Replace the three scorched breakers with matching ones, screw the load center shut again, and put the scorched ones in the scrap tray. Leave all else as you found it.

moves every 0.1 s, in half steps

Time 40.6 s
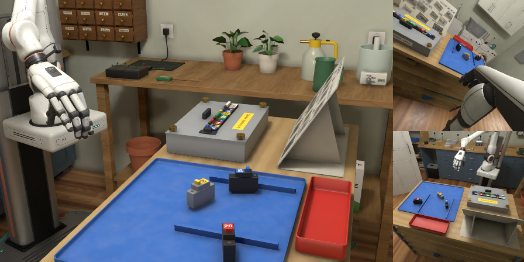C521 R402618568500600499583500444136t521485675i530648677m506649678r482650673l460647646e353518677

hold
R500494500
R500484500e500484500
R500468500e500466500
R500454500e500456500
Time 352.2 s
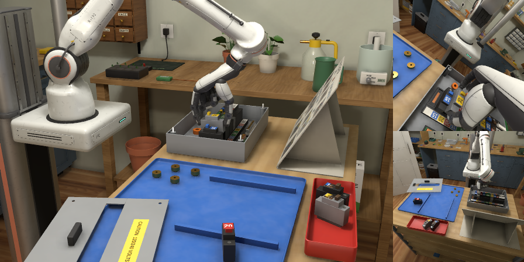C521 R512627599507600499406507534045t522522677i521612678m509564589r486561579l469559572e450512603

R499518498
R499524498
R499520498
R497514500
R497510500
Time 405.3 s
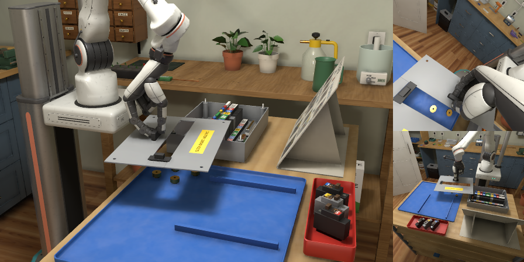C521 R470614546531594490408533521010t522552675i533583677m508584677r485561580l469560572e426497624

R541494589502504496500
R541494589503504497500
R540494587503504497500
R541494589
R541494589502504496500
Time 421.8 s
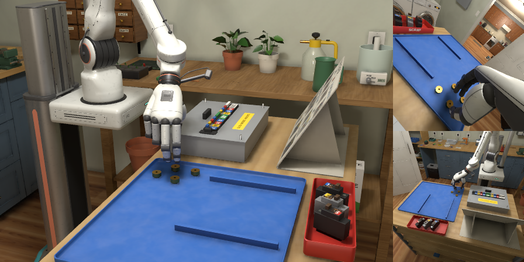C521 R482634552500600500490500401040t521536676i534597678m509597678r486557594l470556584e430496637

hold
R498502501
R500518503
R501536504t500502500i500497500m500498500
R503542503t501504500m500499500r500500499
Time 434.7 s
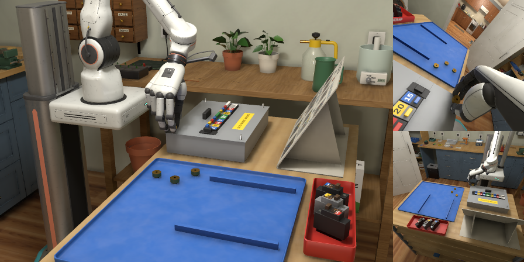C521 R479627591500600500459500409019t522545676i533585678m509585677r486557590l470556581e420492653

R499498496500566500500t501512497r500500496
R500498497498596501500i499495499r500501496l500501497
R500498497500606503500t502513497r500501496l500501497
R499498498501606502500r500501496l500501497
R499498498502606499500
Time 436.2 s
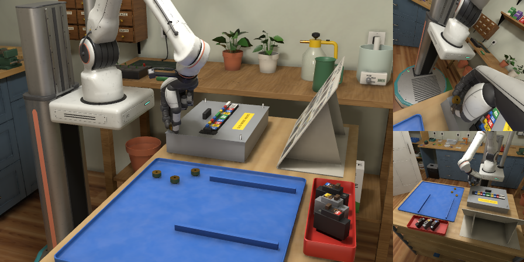C521 R479627590499600500464500593020t520543677i533585678m509585678r486560580l468559572e440503624

R498500501502404499500t500499500i500503500m500502499
R501500502500396500500t500498500i500503500m500503500
R500498500500396500500t500496500i500504500m500504500
R498498501498394501500t500498500i500504500r500499503l501500502
R497498500498396501500t501500500m500503500r500496505l501499505
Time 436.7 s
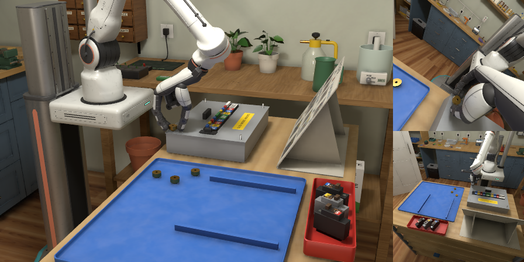C521 R479627590501600501403501524029t520540677i534590678m509590677r486559580l468559572e444501634

R498498501498398501500t501501500r500498508l502496506
R500498500498396501500l501498507
R498498501498396501500r500499505l500500505
R497498500500396500500r500500503l500500504
R497498500499398498500r500500503
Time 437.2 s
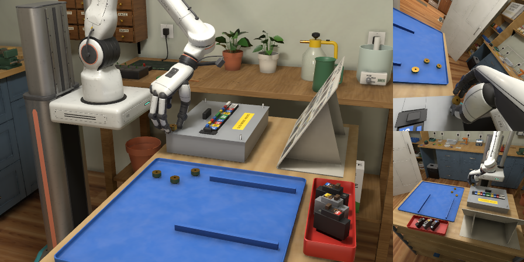C521 R479627590499600501426500433029t521541677i534591678m509592677r486556590l469557581e431494648

R498498501499418498500t500505500i500495500m500496500r500501504l501499503
R500500503499452498500
R501500502499482498500t500505500i500495500m500496500
R500500500499496498500t500499500i500495500m500496500
Rm500496500
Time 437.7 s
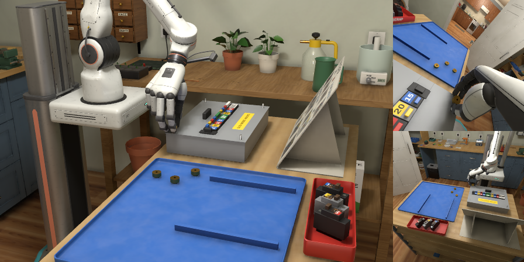C521 R480627590500600501460500409021t521544677i534585678m509587678r486557593l470556584e420492653

Rt500503499i500500499m499500500
Rt501508498i500499499m499500499r500500499l500500499
Rr500500496l501500496
hold
R497498497t500508499i499498500m500499500r500500496l501501496
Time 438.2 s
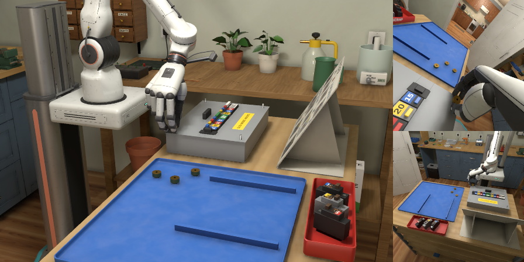C521 R480627591500600500459500409020t522545676i534585678m508586677r486557590l470556581e420492653

Rt500509498i499497499m500498499r500500496l501501496
Rt501510497r500500496
Rt501512497i499497499m500498499r499501496l500501497
Rt501513497i499496499m500497500r499501496l500501497
R497498497500508500500t501513497r499501496l500501497
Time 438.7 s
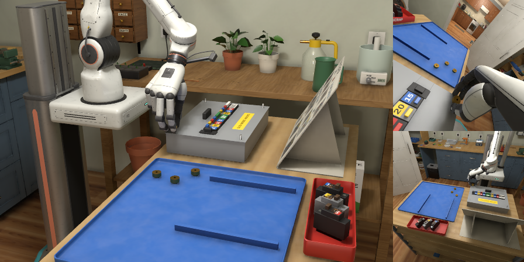C521 R480627590500600500459500409018t522545677i533584678m508585677r486557584l470558576e420492653

R497498497498544501500m500497499r500501497l500501497
R497500497498584501500r500502497l500501497
R500500497500604500500t501514496m500499499l500501498
R499498498501608502500t502514496r499502498
R497498497501608502500t504513496r499502499
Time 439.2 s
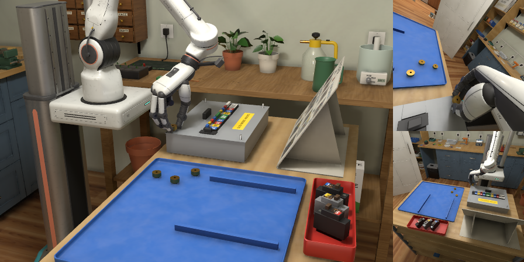C521 R480627590500600499409500458017t519546676i533584678m508585677r486559580l469559573e437496644

R497500497501608502500
R496498498502606499500
R497498500502608499500
R497498500502606499500
R497498500502606499500
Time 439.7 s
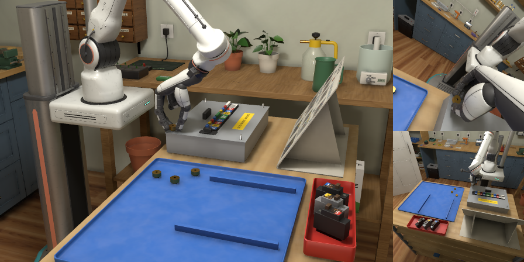C521 R480627590499600499416500555017t520547676i533584678m508585677r485560580l469559572e445503630

R497498500502606499500
R497498500502600499500t503508498
R497498500500564497500t501503500i500498500m500499500
R497498503500518497500t500499500i500501500m500501500
R498498501500460497500t500498500m500501500
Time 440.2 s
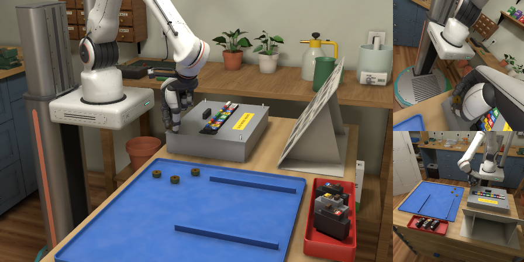C521 R479627590499600500468500595019t520545677i534585678m508586677r485560580l469559572e440503624

R498498501500416497500i500502500m500502500
R498498501502398499500t500498500i500503500m500503500
R498500501501394502500t500497500i500504500m500503500
R500500500498394501500i500503500
R500498500498396501500t500499500i500503500r500499502l500499502
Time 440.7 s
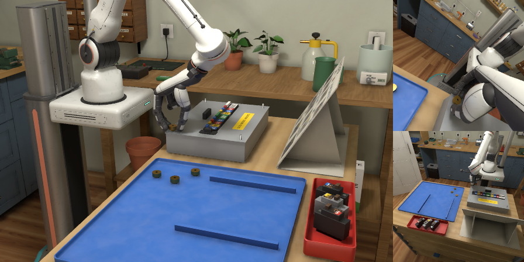C521 R479627590501600501406501534027t520542676i533589678m508590677r485560580l469559572e444502632

R498498501498396501500t501500500m500501500r500499505l501497504
R498498501498396501500t501500500m500502500r501499505l500497508
R498498501498396501500i500501500m500502501r501498509l500499505
R500498500498396501500r500498507l501500503
R500498500499396498500r499499507l501500502
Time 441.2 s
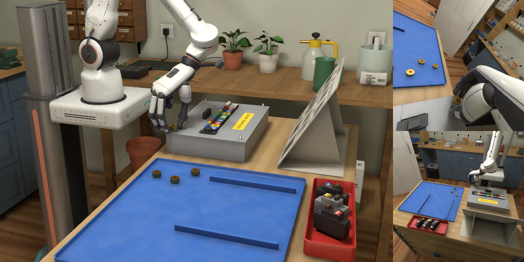C521 R479627590500600501414500449029t521541676i533591678m508592678r487558588l469556579e433495646

R498498501499402498500i500497500m500497500r499500504l501499505
R497498503499434498500i500495500m500495500r500500503
R498498501499468498500m500495500
Ri500495500m500495500
R498500501498498501500t500501500i500499500m500499500
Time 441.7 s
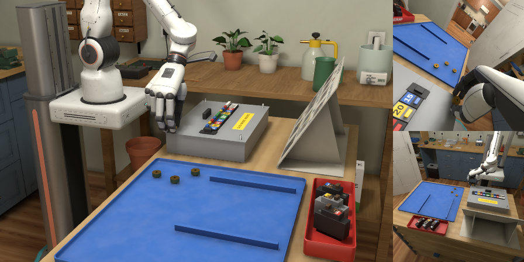C521 R479627590500600501459500409025t521541676i533587678m508587678r486557594l469555584e420492653

Rt501506499i500498499m500498499r500500498l501500499
Rt500504500i500498500m500498500r500500499l501500500
Rt500501500r499500500
R499498498500508500500t500502500i500499500m500499500r500500499
R499498498500544500500t501507498i499498499m500498498r500500496l500501497
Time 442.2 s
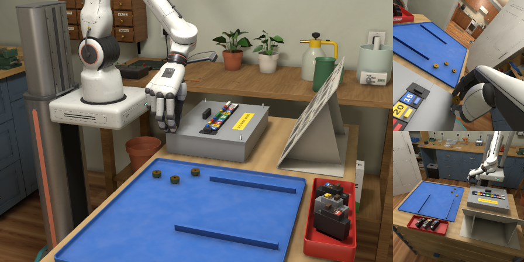C521 R479627590499600500457500410020t521543677i534584678m508584678r485557593l470555584e421492653

R499500498500584500500t501509498i499498499m500497498l501500496
R502500499500604500500i499497499r500500496l501501496
R502500499500608500500t502510498r500500496l501501496
R500500497500608500500t503510497i500496498m500497499r500501496
R500500497501606502500t503510497r500501496l500501497
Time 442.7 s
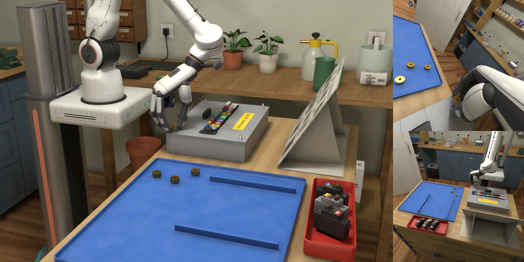C521 R479627590500600499402500478017t520545676i533584678m508583677r486557587l470557578e440498641

R500500497503606500500t503512497i499494498m500495498r500501496l500501497
R499498498502606499500i499494499m500495499r500501496l500501497
R497498497500606497500t503511498r500501496l500501497
R497498497502606499500
R499498498502606499500m500495498r499502498l500501498
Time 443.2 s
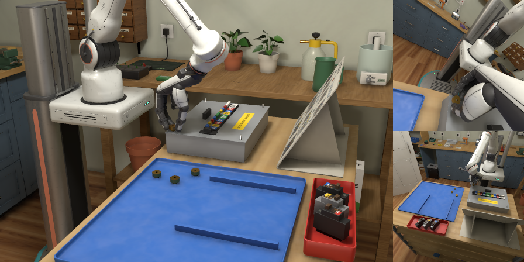C521 R480627590499600499422500563016t520546676i534584678m509583677r486558581l469559574e444504627

R499500498500600497500t503508498i499495499m500496499
R496500498500562497500t501503499i500498499m500499499r500500501l500500501
R496500498500514497500t499499500i500500499m500501500
R497500500500460497500t500499500i500501500m500501500
R497500500500416497500t500498500i500502500m500502500
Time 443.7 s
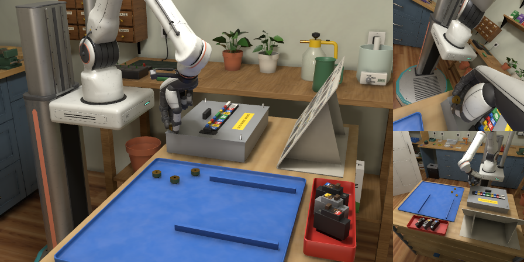C521 R479627590500600500464499593019t520544676i534585678m509583677r486559582l469559574e441504624

R499500498500398500500t500498500i500503500m500503500
R499500498498396501500t500495500i500506500m500507500r500499502l501499501
R499498498498394501500t501497500m500508500r500498506l500500503
R498498501498396501500r500499506l501498506
R498498501498396501500t501501500m500502500l500499505
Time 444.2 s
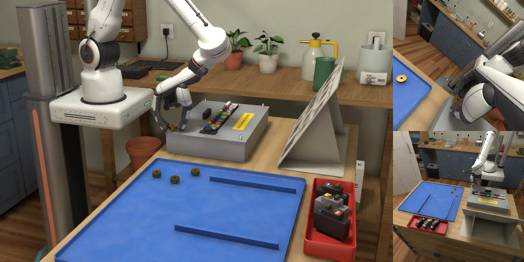C521 R479627590500600501401500515031t521540676i534591678m509593677r486557587l469558577e444501635

R498498501498396501500r500500503l500500504
R497498500498396501500r500500503l500500502
R497498500500396500500l500500502
R498498501499396498500r500500503
R498498501499404498500t500502500i500497500m500498501r500500503l501498503
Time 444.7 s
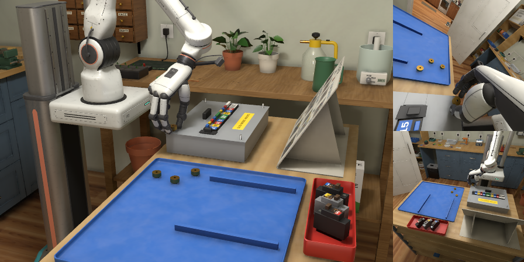C521 R479627590500600501433500425030t521541677i534592678m509592677r486557591l469557582e428494649

R500500503499436498500t500505500i500495500m500493501
R498500501499470498500t499500500m500496500
R498500501499490498500t500499500i499495500m500494500
R497500500t500502500i499500500m500499500
Rt500507499i499499499m500498499r499500499l500500499
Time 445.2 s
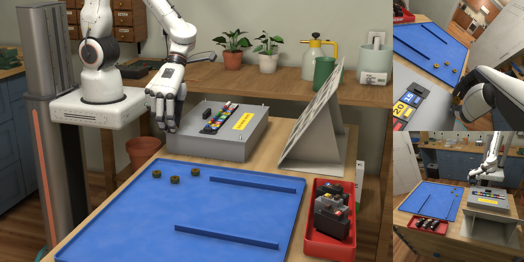C521 R479627590500600500460500408023t522542677i534586678m509586678r486557593l470555584e420492653

Rt500512498i499496499m500496498r500500496l501501496
Rt501514496i500495498m500495497r500500496
R499500498500508500500r500500496l501501496
R499498498498544501500t501513497i500495499m500496499r500500496l501501496
R500498497498584501500t501513497i499495499r500500496
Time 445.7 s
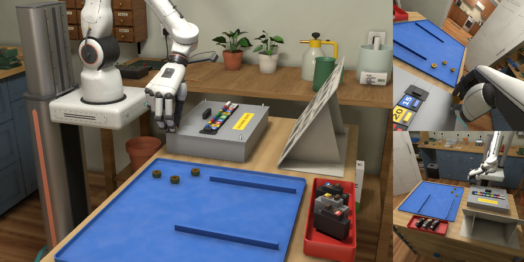C521 R479627590500600500454500411018t521544676i534585677m509583676r486557589l470556580e423492652

R500498497500604500500r500501496l500501497
R500500497501608502500r500501496l500501497
R500500497501608502500t503514497r499501496l500501497
R500498497500606500500r499501496l500501497
R497498497502606499500l500501497
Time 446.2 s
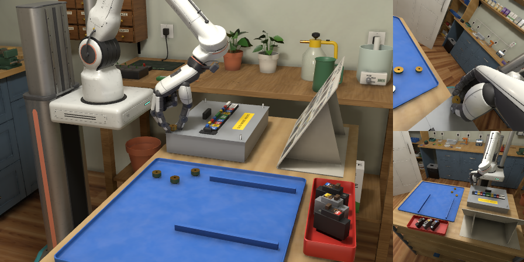C521 R480627590500600499400500497018t520545677i533584678m509584677r486558582l469558574e443500638

R497500497502606499500
R497500497502608499500t504513496r500502499
R499498498502608499500
R499498498502606499500
R496498498500600497500t502509498i499496499m500497499r500501499
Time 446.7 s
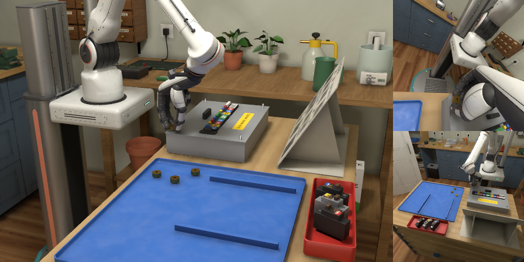C521 R480627590499600500444500583018t521546677i534585678m509584677r486560580l469559572e443504625

R496498498500564497500t500503500i500498500m500499500r500500499
R497498500500516497500t499499500i500500499m500501500r500499500
R497500500500460497500t500499500i500501500m500501500
R497500500500416497500t500498500i500502500m500502500
R500498500500398500500t500498500i500503500m500502500
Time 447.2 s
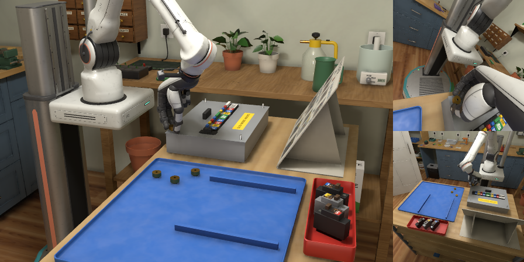C521 R479627590501600500441500581021t521544677i534587678m509586678r486559580l469559572e443504625

R500498500498396501500t500495500i500504500m500505500r500500502l500499502
R500500500498396501500t501497500i500504500m500506500r500499506l500499504
R498500501498396501500t501499500r500499505l500498504
R498498501498396501500m500502500r500499509l501498508
R498498501498396501500i500501500l500499505
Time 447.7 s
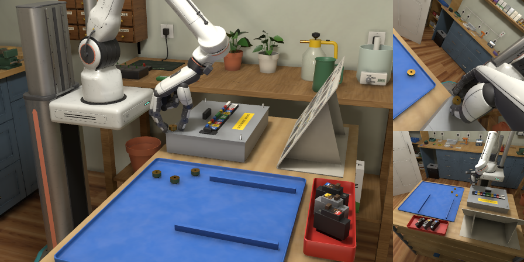C521 R479627590501600500400501506030t522540677i534591678m509592678r486558585l469557576e442499638

R498498501498396501500r500499506l501500504
R498498501498398501500l501500502
R498500501498396501500r500500503l501500502
R498500501500402500500t500504499i500498500m500498500l501499503
R497500503500434500500t500506500i500496500m500495500
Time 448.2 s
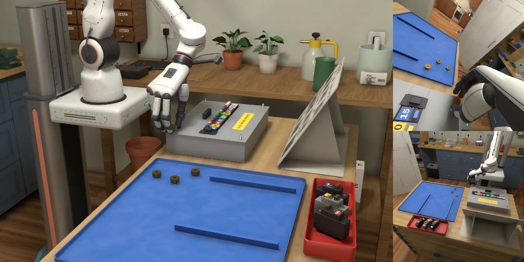C521 R480627590500600501446501416029t522541677i534592678m509592678r486557594l470556583e424493651

R497500503499468498500t499501500i500496500
R498500501499490498500t499500500i500495500m500495500
Ri500495500m500495500
R499500498t499501499i500499500m500499500
Rt499506499r499500499
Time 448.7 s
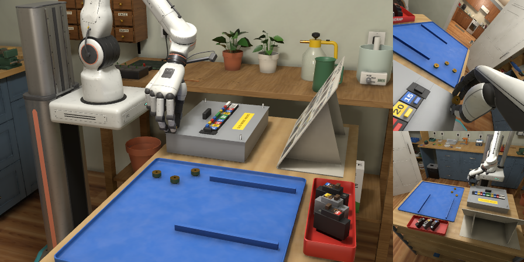C521 R479627590500600501459501409022t522542677i534585678m509585678r486557594l470555584e420492653

R499500498498508501500t500510498i499499499m500499499r499500496l500501497
R499498498498544501500t501514497i499496499m500496498r500500496l501500496
R499498498500584500500r500500496l501501496
R500500497500604500500t501514497i500496499m500497499r500500496l501501496
R500500497500608500500r500500496
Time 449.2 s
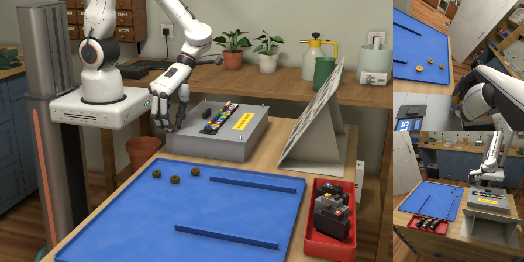C521 R479627590500600500419500441019t520544677i533584677m509584677r486557589l470557580e433495647

R500500497501606502500t503514497m500496499r500501496l500501497
R499500498501608502500t504513497i499497499r500501496l500501497
R497500497500608500500t505513496r500501496l500501497
R497500497502606499500r500501496l500501497
R497498497502606499500
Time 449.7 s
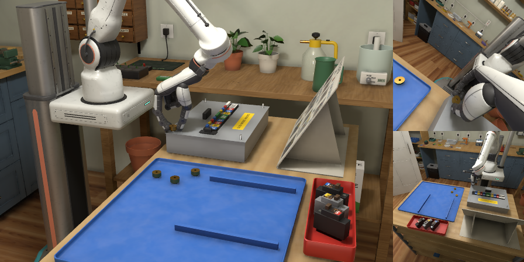C521 R480627590499600499407500537018t520545676i533584677m509585677r486558583l470558575e445502632

R497498497502606499500i499496499r499501497l500501498
R497498500502606499500
R497498500500598497500t503509498i499497499m500496498r500501499
R496498498500562497500t501503499i500499499m500499499r500500501
R496498498500516497500t499499500i500500499m500501500l500499501
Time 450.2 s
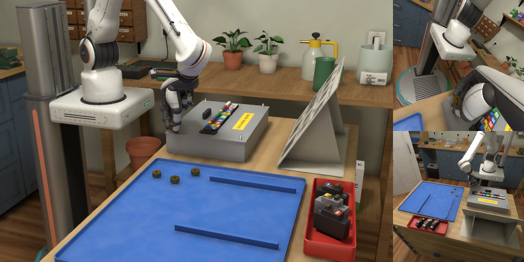C521 R480627590499600500468500595019t520545676i533585678m509585677r486559581l469559573e440504623

R497498500500460497500t500499500i500501500m500501500
R497500500500416497500t500498500i500502500m500502500
R500500500500398500500t500498500i500503500m500502500
R500500500500396500500t500497500i500504500m500504500
R498498501498396501500t500497500i500503500
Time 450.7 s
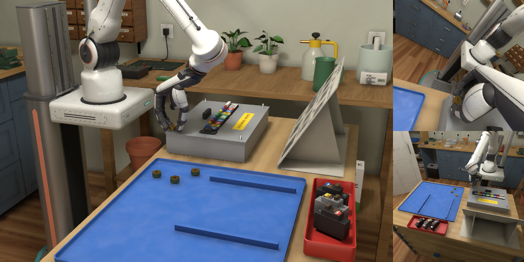C521 R479628590501600501415500552025t520542676i533588677m509589677r486559581l469558574e445503629

R498498501498396501500t500499500r500500501l501500501
R501498502498396501500m500501500r500499503l501500502
R500498500498394501500t501500500i500501500m500501500r500499506l501497504
R498498501498396501500r500499506l501497504
R498498501498396501500r500501504l501498504
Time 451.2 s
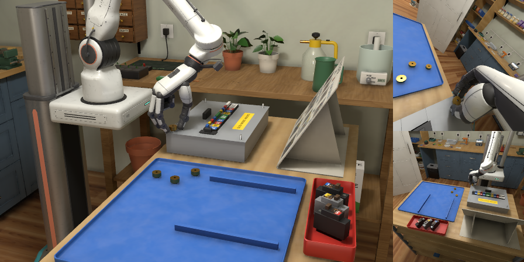C521 R480628590500600501406501466029t521541676i533590677m509591677r486557586l469557577e437496644

R498498501500398500500r500500503
R498500501500404500500t500502501i500500501m500498501r500500506l501500506
R497500503499434498500t500505501i500494501m500496501
R497500503499468498500t500505500i500495500m500496500l500500504
R498500501497490500500t499499500i500494500m500494500
